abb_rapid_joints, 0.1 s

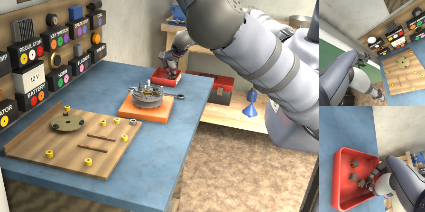R joints 108 74 -120 112 50 -87 80, 473 -477 21, -21 -22 -95, 73 -68 0, 4, tips 15 32 124, 16 59 126, 7 45 66, -10 42 59, -21 41 53. L joints 125 20 -75 65 -100 104 -132, 579 119 443, 0 0 -100, -100 -9 0, 96, tips 15 12 123, 21 -106 124, 4 -106 125, -13 -107 122, -28 -104 102. Torso joints 603. Base. Camera 331 877 570, 12 -88 -46, -98 -17 6
T_ROB_R: MoveAbsJ [107.6,74.1,-120.1,112.3,50.0,-86.9,79.8], vmax, fine, tool0;
T_ROB_R: g_MoveTo 4.4;
T_ROB_R: Set_thumb [14.8,32.4,124.3];
T_ROB_R: Set_index [15.6,59.0,125.9];
T_ROB_R: Set_middle [6.8,44.7,66.3];
T_ROB_R: Set_ring [-10.0,41.7,58.6];
T_ROB_R: Set_little [-21.5,40.9,53.2];
T_ROB_L: MoveAbsJ [125.2,20.4,-75.5,65.4,-99.5,104.1,-132.3], vmax, fine, tool0;
T_ROB_L: g_MoveTo 96.0;
T_ROB_L: Set_thumb [15.1,12.0,123.1];
T_ROB_L: Set_index [21.1,-105.6,124.2];
T_ROB_L: Set_middle [4.0,-106.2,125.3];
T_ROB_L: Set_ring [-12.6,-106.9,121.5];
T_ROB_L: Set_little [-28.1,-104.4,102.2];
Set_torso [603.3];
Set_base [0.0,0.0,0.0];

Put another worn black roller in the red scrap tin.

T_ROB_R: MoveAbsJ [107.7,74.0,-120.0,112.2,50.4,-87.4,80.0], vmax, fine, tool0;
T_ROB_R: g_MoveTo 9.0;
T_ROB_R: Set_thumb [15.8,28.4,124.3];
T_ROB_R: Set_index [15.6,62.0,125.9];
T_ROB_R: Set_middle [6.8,44.7,66.4];
T_ROB_R: Set_ring [-10.1,41.6,58.6];
T_ROB_R: Set_little [-21.1,40.9,53.4];
